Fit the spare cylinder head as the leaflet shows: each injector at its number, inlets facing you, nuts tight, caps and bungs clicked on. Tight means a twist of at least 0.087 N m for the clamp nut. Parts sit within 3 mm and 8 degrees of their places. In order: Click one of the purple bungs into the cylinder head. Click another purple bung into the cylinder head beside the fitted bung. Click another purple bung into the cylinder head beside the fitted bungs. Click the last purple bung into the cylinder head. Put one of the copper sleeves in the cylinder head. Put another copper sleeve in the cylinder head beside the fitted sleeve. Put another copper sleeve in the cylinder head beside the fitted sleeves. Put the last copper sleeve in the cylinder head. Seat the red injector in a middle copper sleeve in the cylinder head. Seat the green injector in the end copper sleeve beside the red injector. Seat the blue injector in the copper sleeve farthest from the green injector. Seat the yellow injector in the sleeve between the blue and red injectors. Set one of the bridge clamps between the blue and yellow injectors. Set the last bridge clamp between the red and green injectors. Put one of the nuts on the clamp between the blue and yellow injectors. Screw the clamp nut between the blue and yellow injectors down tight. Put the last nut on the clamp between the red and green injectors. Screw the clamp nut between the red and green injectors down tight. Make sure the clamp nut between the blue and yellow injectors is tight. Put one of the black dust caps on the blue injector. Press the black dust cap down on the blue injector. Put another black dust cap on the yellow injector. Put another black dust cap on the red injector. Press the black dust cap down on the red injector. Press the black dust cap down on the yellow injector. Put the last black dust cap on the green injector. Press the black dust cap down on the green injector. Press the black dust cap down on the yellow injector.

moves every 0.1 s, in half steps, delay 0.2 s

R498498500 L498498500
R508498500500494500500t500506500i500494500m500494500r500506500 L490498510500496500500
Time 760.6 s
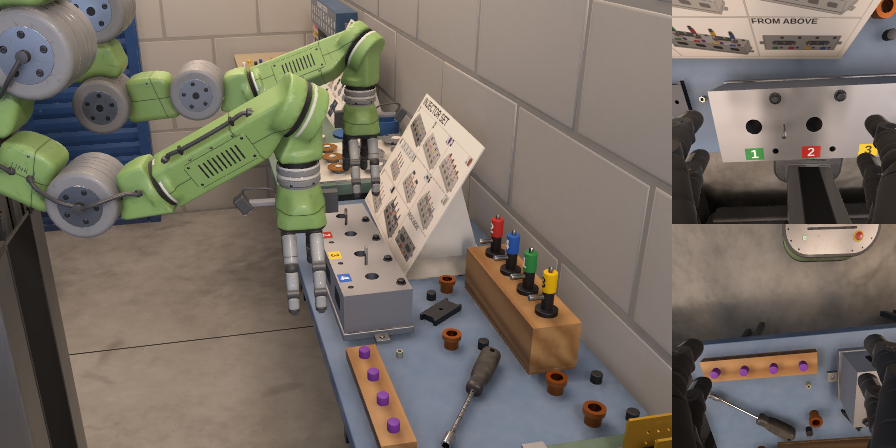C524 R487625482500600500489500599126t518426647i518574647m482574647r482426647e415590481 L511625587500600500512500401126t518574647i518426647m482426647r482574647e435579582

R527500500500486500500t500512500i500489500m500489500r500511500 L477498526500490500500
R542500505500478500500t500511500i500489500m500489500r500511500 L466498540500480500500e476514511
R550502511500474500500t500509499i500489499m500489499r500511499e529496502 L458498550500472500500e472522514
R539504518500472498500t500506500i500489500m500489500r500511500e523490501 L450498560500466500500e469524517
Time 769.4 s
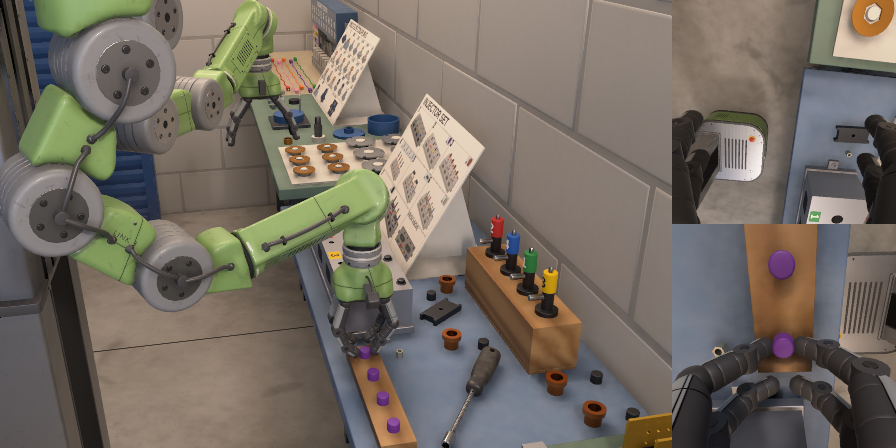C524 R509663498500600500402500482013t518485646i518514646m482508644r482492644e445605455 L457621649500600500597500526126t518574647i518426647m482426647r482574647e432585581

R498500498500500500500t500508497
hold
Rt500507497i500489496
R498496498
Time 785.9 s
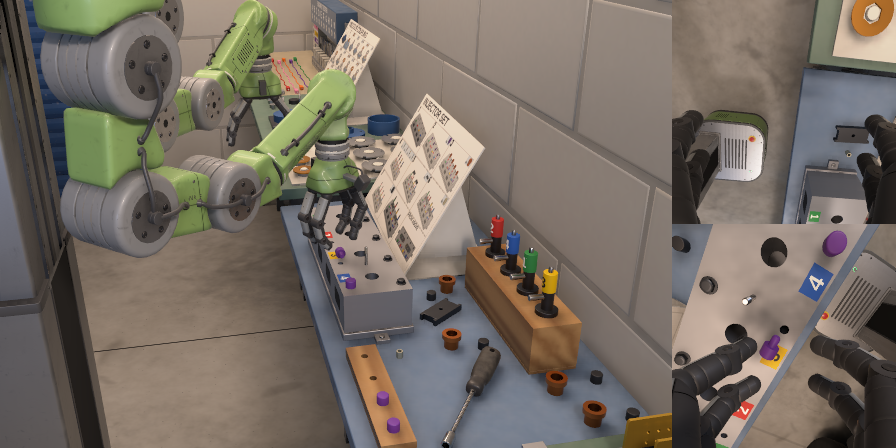C524 R498637546500600500424500435042t519471646i518529646m482529647r482471646e458591482 L457621649500600500597500526126t518574647i518426647m482426647r482574647e432584580

R502498518500536500500t500505500i500496500m500495500r500504500
R502498516500536500500t500501500i500499500m500498500r500501500
R502498516502536500500t500506498i500491498m500490497r500509498
R503498516502536500500t500501500i500498500m500499500r500501500
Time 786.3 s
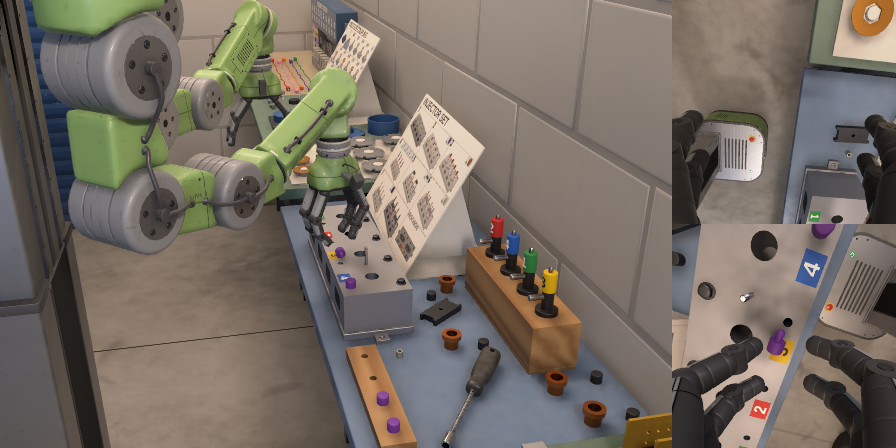C524 R498637550500600500412499452033t519476646i518526646m482524647r482475646e459592485 L457621649500600500597500526126t518574647i518426647m482426647r482574647e432585580

R503496516500536500500t500503499i500495499m500495499r500505499
R501496514500534500500t500498501i500502501m500504501r500498501
R500498508502522500500m500503501
hold
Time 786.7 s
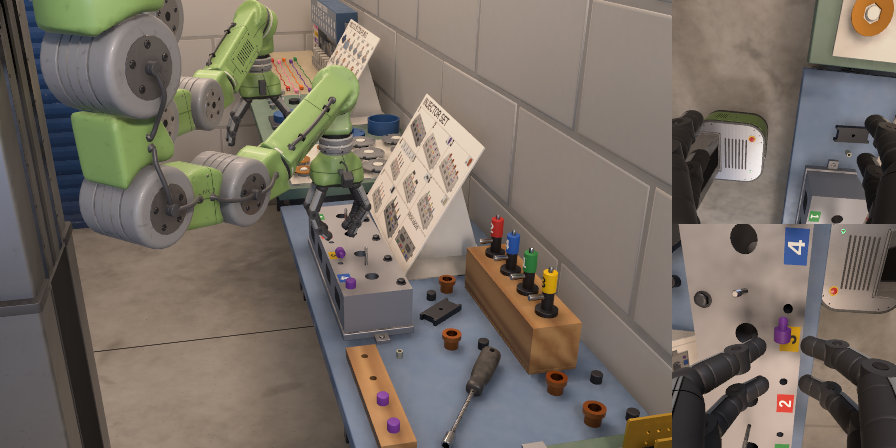C524 R499637553500600500403499477026t519479646i518521646m482520646r482479646e461592488 L457621649500600500597500526126t518574647i518426647m482426647r482574647e432584580

R500498498
hold
R500502498
R500516498500498500500
R500530498
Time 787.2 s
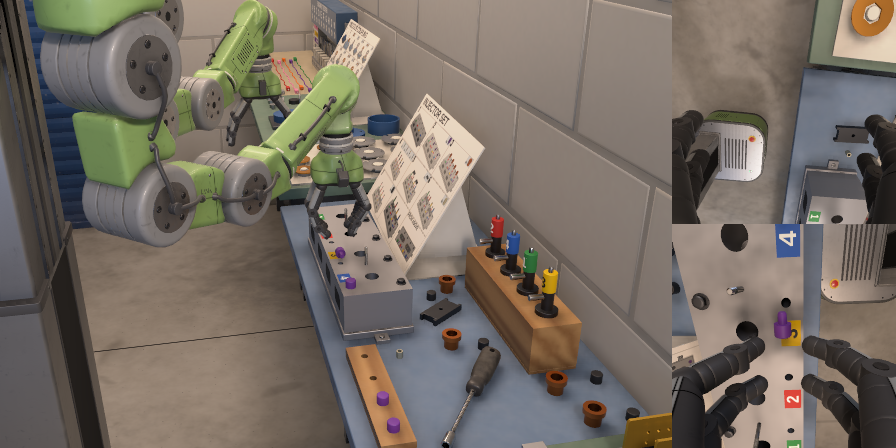C524 R499637554500600500401500483029t519477646i518523646m482523647r482478646e461592489 L457621649500600500597500526126t518574647i518426647m482426647r482574647e432584580

R500534498500498498500
R499532496
R497526497
R497520497500500500500
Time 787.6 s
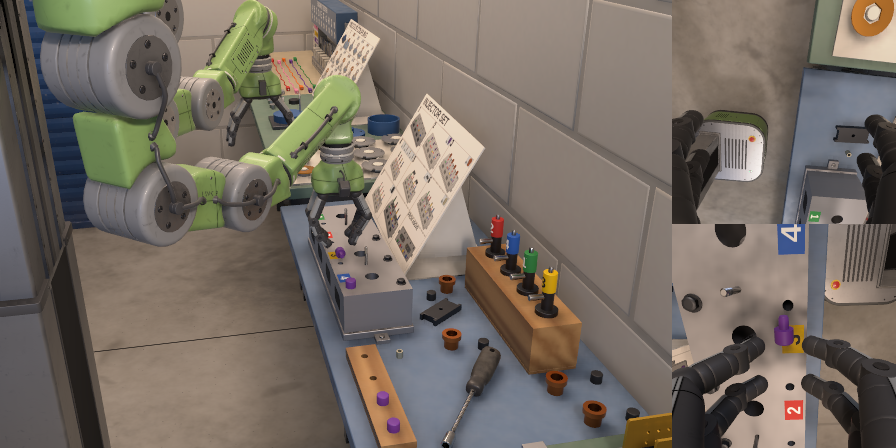C524 R500643555500600500402500482029t519477646i518523646m482523647r482477646e461596489 L457621649500600500597500526126t518574647i518426647m482426647r482574647e432584580

hold
R500502498
hold
hold
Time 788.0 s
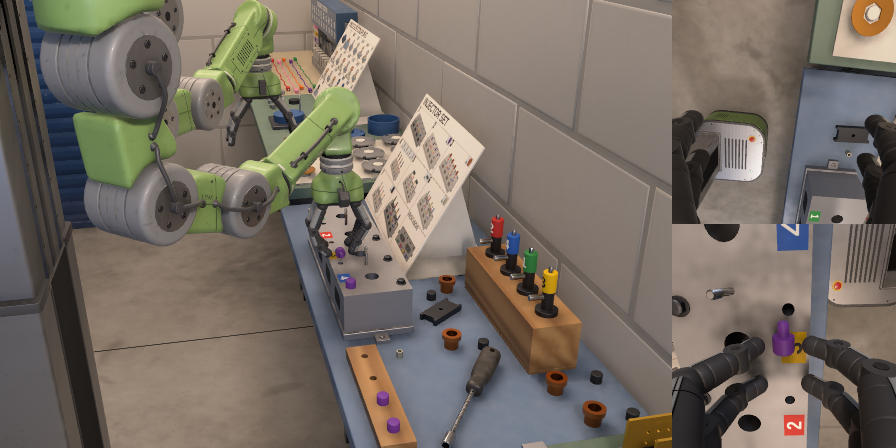C524 R499646554500600500402500482029t519477646i518523646m482523646r482477646e461597489 L457621649500600500597500526126t518574647i518426647m482426647r482574647e432584580

Rt500505500i500495500m500495500r500505500
Rt500511500i500489500m500489500r500511500
Rt500512500i500489500m500488500r500511500
Rt500502499i500497499m500497499r500503499
Rt500504498i500492497m500494497r500506497
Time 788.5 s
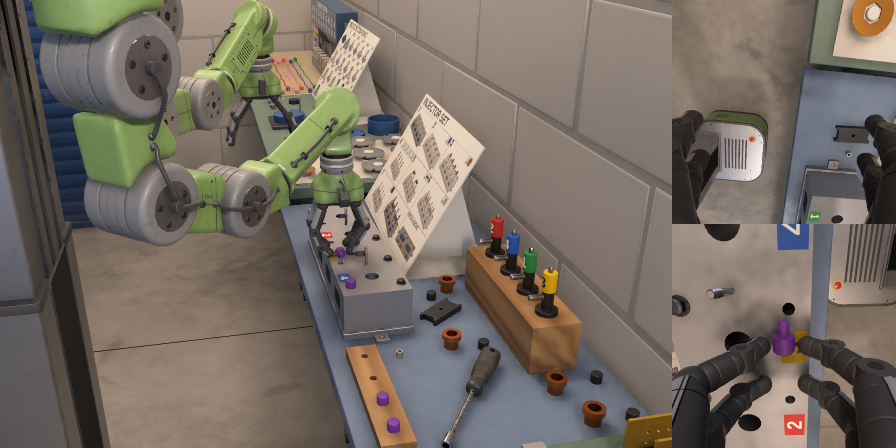C524 R499646555500600500402500482017t519484647i518517647m482517647r482483646e461597489 L457621649500600500597500526126t518574647i518426647m482426647r482574647e432584580

Rt500507497i500488495m500491496r500509496
Rm500491497
hold
hold
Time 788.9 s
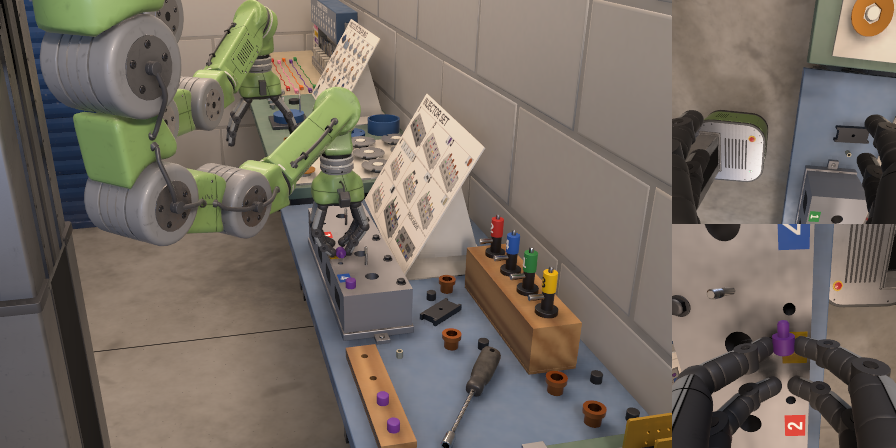C524 R500647555500600500402500482013t519486646i518515646m482507643r482493643e461597489 L457621649500600500597500526126t518574647i518426647m482426647r482574647e432584580

Rt500507497
hold
hold
hold
hold
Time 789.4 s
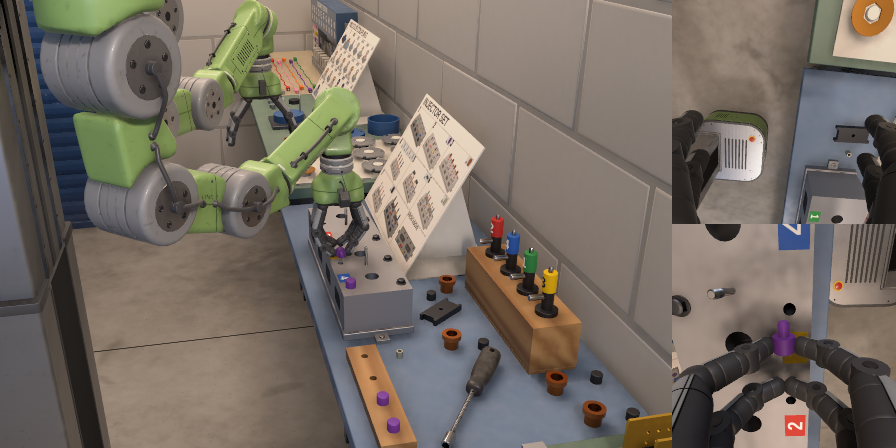C524 R500647555500600500402500482013t518486646i518515646m482507643r482493643e461597489 L457621649500600500597500526126t518574647i518426647m482426647r482574647e432584580

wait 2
R497498497
R497492497
R500484498
R500474498
R500470498
R498470498
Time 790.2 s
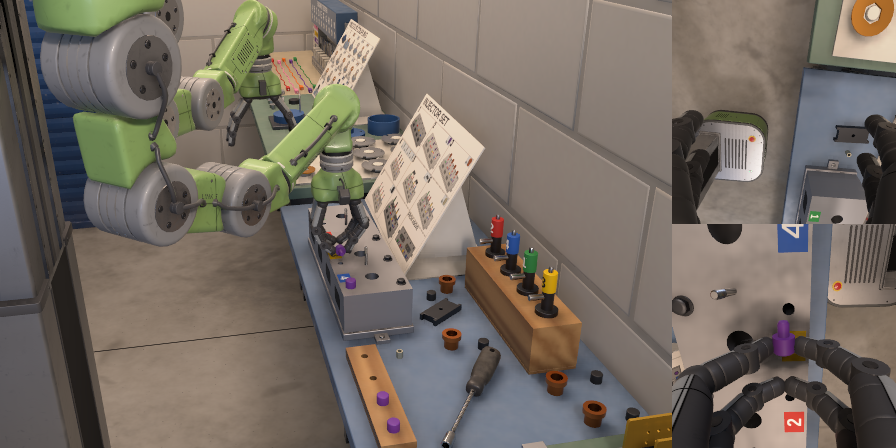C524 R500644554500600500402500482013t518486646i518515646m482507643r482493643e461596489 L457621649500600500597500526126t518574647i518426647m482426647r482574647e432584580

R498476498
hold
hold
hold
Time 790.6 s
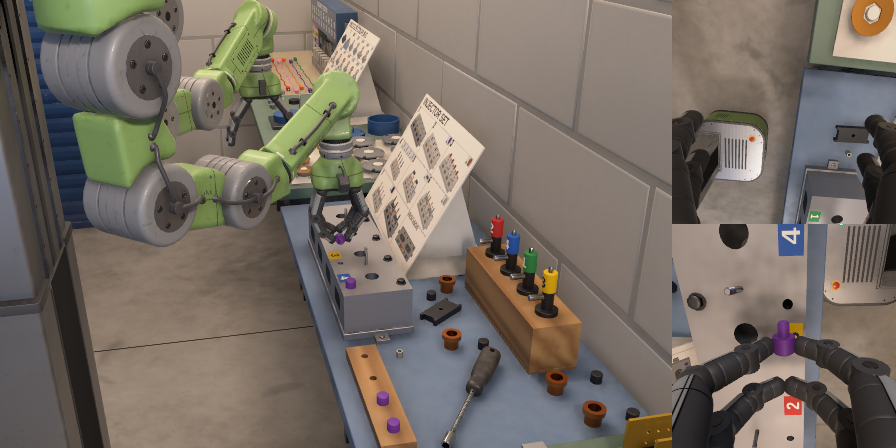C524 R499639554500600500402500482013t518486646i518515646m482507643r482493643e461594489 L457621649500600500597500526126t518574647i518426647m482426647r482574647e432584580

hold
R503496493500514500500
R507494492500530500500
R507494492500536500500
R506494490500536500500
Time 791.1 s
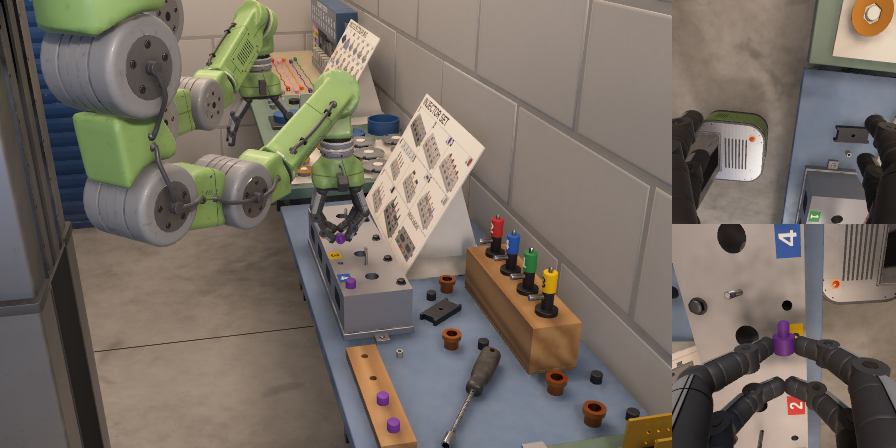C524 R500639554500600500401500489013t518486646i518515646m482507643r482493643e461594489 L457621649500600500597500526126t518574647i518426647m482426647r482574647e432584580

R506494490500536500500
R506494490500536500500
R506494490500534500500
R506494490502534500500
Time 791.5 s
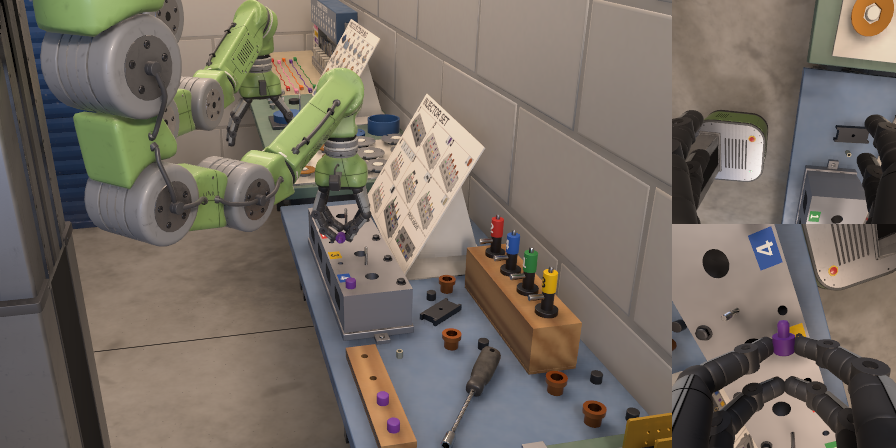C524 R502638552500600500402500519013t518486646i518515646m482507643r482493643e462594489 L457621649500600500597500526126t518574647i518426647m482426647r482574647e432584580

R506494489502536500500
R506494489500536500500
R506494489500536500500
R506494489500534500500
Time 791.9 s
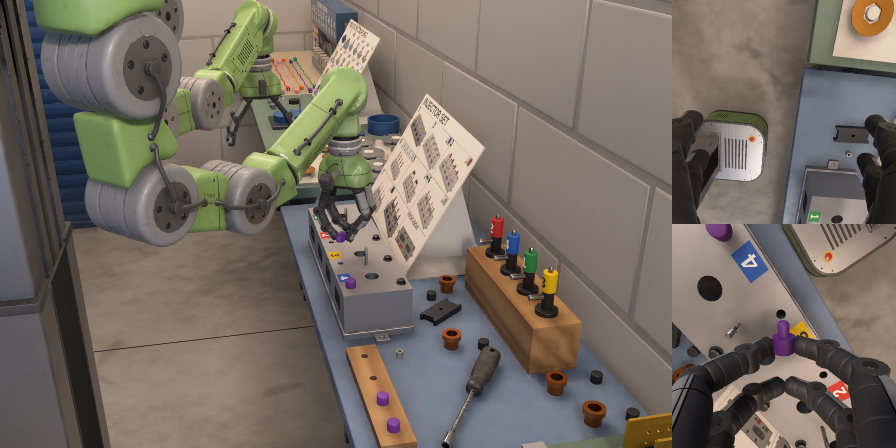C524 R503637551500600500409500541013t518486646i518515646m482507643r482493643e463595488 L457621649500600500597500526126t518574647i518426647m482426647r482574647e432584580

R506494489500534500500
R505494487500536500500
R505494487500536500500
R503494487502532500500
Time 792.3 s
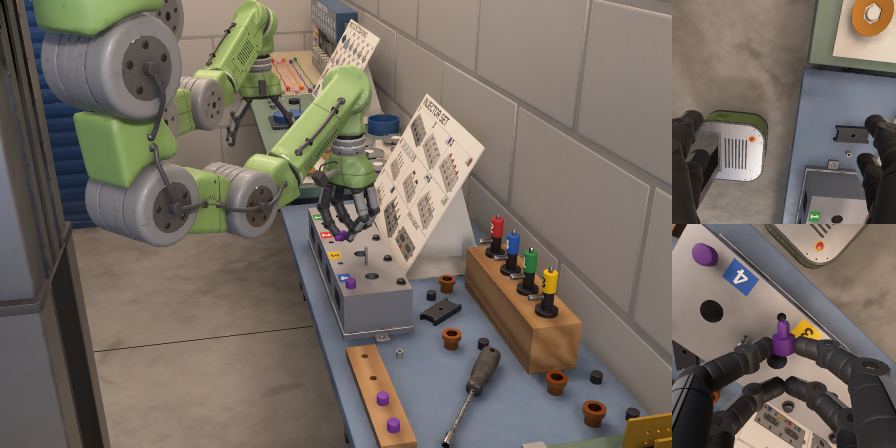C524 R505636549500600500423500563013t518486646i518515646m482507643r482493643e463596488 L457621649500600500597500526126t518574647i518426647m482426647r482574647e432584580

R500496490510520490500
R496498493520508477500
R492498493522500470500
R492498492524500470500
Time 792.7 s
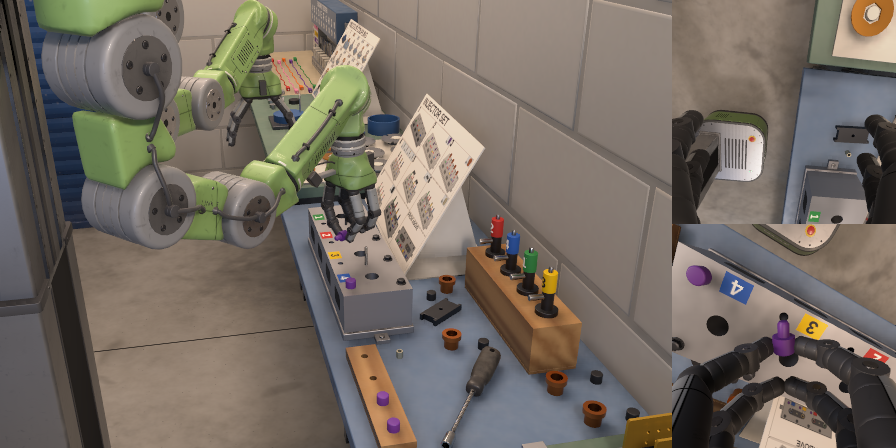C524 R506635547506600505436500577013t518486646i518515646m482507643r482493643e462599485 L457621649500600500597500526126t518574647i518426647m482426647r482574647e432584580

R492500493525500472500
R494500493525500472500
R494500493524500470500
R492502493524500470500
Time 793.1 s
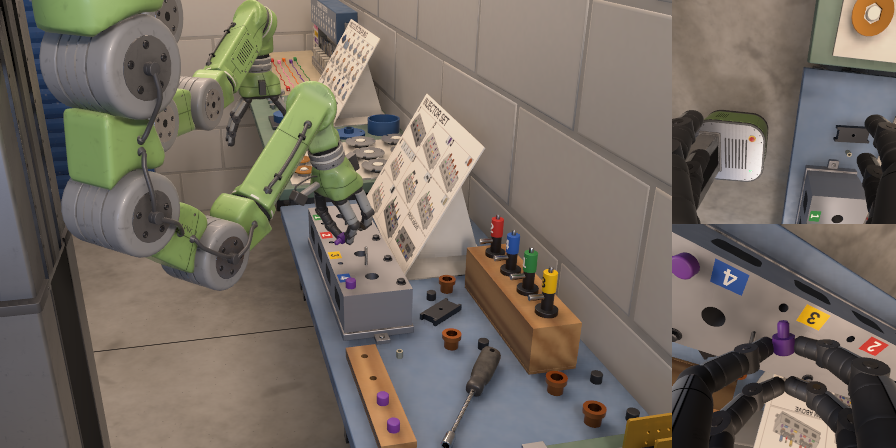C524 R505635547526594522436500577013t518486646i518515646m482507643r482493643e453610475 L457621649500600500597500526126t518574647i518426647m482426647r482574647e432584580

R492502493524500470500
R492502492524500470500
R492502492525500472500
R492502492526500472500
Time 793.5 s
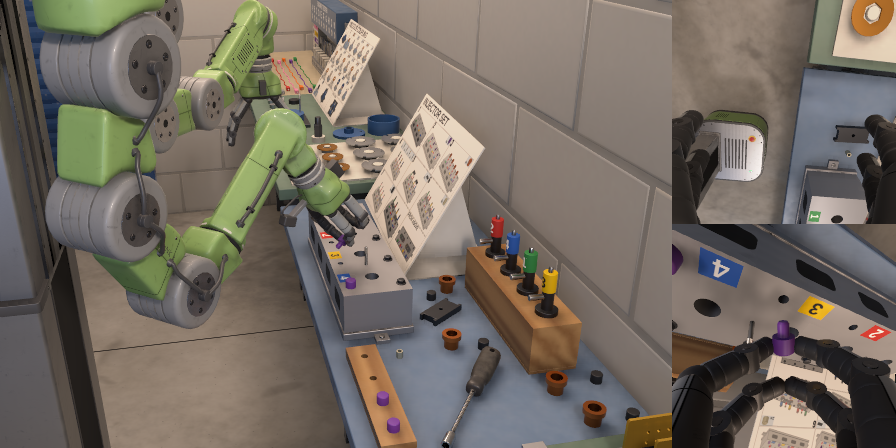C524 R505635546546581537436500577013t518486646i518515646m482507643r482493643e445617463 L457621649500600500597500526126t518574647i518426647m482426647r482574647e432584580

R492504492526500470500
R492504493524500470500
R492504493524500470500
R492508493524498470500
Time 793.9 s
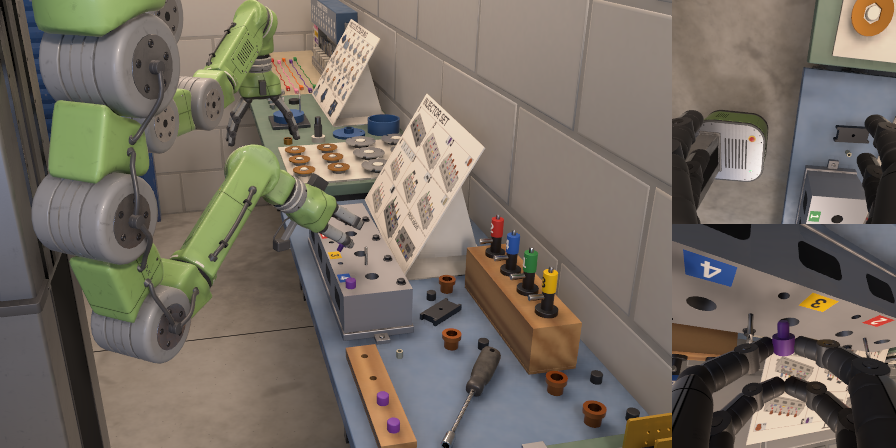C524 R504635545561562550436500577013t518486646i518515646m482507643r482493643e437621448 L457621649500600500597500526126t518574647i518426647m482426647r482574647e432584580

R493514495516498480500
R497520497
R500514498
hold
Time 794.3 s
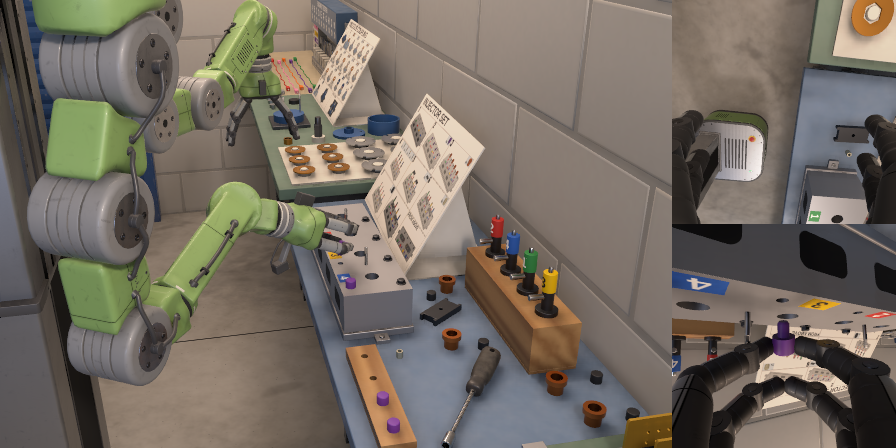C524 R503637545569544558436500577013t518486646i518515646m482507643r482493643e433621437 L457621649500600500597500526126t518574647i518426647m482426647r482574647e432584581

hold
hold
R499504496
R500508498
R500512498
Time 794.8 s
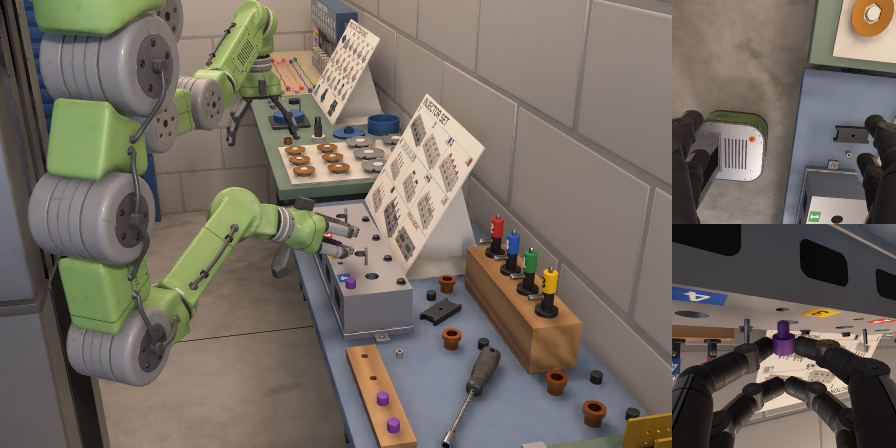C524 R503638545569544558436500577013t518486646i518515646m482507643r482493643e433621437 L457621649500600500597500526126t518574647i518426647m482426647r482574647e432585580

R500514498t500508497i500490497
R497510497
R492504493
R490502490
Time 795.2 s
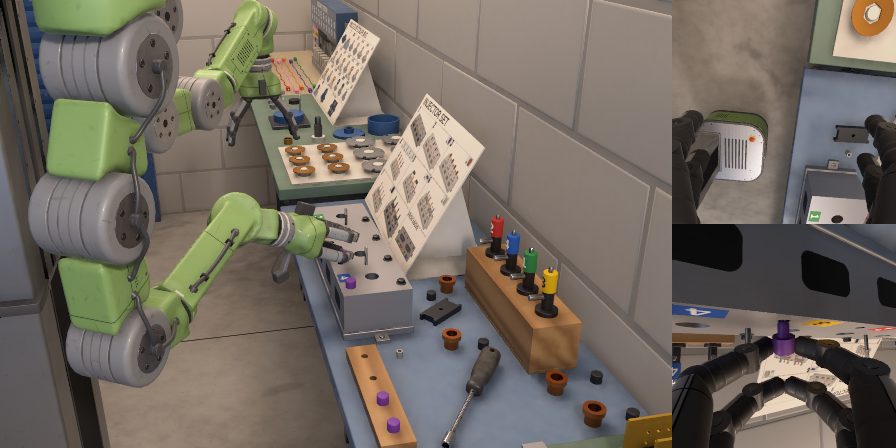C524 R503641545569544558436500577013t518486646i518515646m482507643r482493643e433621437 L457621649500600500597500526126t518574647i518426647m482426647r482574647e432585581

R492504490
hold
hold
hold
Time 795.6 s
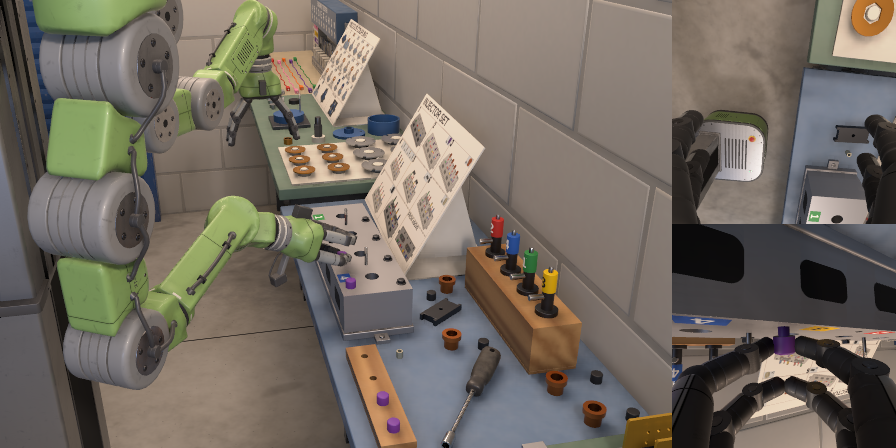C524 R502642544569543558436500577013t518486646i518515646m482507643r482493643e433621435 L457621649500600500597500526126t518574647i518426647m482426647r482574647e432584581

R497502495
R495502495
R494504493
R494504493
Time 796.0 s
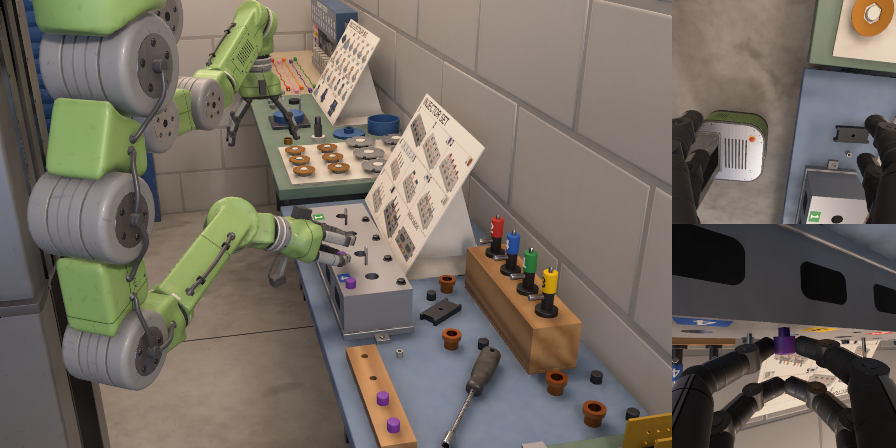C524 R501642543569543558436500577013t518487646i518515646m482507643r482493643e433621435 L457621649500600500597500526126t518574647i518426647m482426647r482574647e432585581

hold
hold
hold
R497502497t500504498i500494498m500499499r500501499
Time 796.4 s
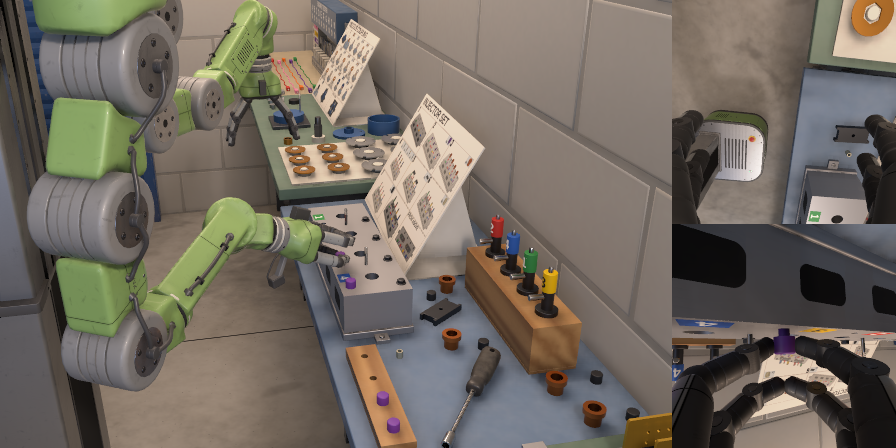C524 R501642543569543558436500577013t518487646i518515646m482507643r482493643e432621434 L457621649500600500597500526126t518574647i518426647m482426647r482574647e432585581

Rt500499500i500499500m500499500r500501500
R499500496i500501500m500501500r500499500
Rt500498500i500502500m500502500r500498500
R500498498t500498500i500502500m500503500r500497500
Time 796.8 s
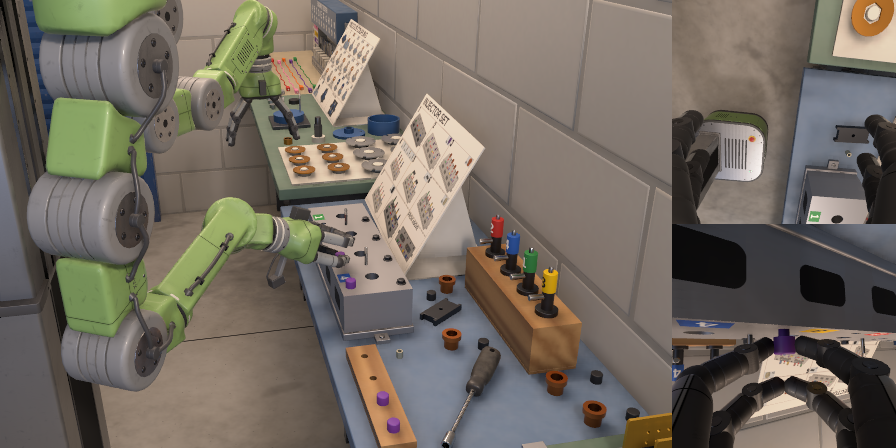C524 R501642543569544558436500577015t518485646i518516647m482507644r482493643e432621434 L457621649500600500597500526126t518574647i518426647m482426647r482574647e432585581

Rt500497500i500502500m500503500r500497500
Rt500492500i500508500m500512502r500488502
R498494498t500488501i500511500m500517503r500483503
R498480498m500516503r500484503
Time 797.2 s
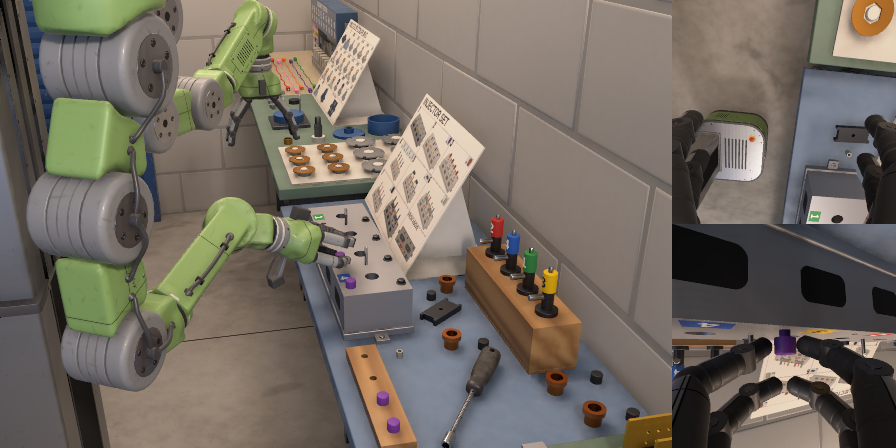C524 R501642543569544558436500577022t518481646i518520647m482512644r482488644e432621434 L457621649500600500597500526126t518574647i518426647m482426647r482574647e432585581

R500468498498500502500m500511501r500489501
R504472499490500512500
R507484503482500522500r500497500
R505490505477500528500
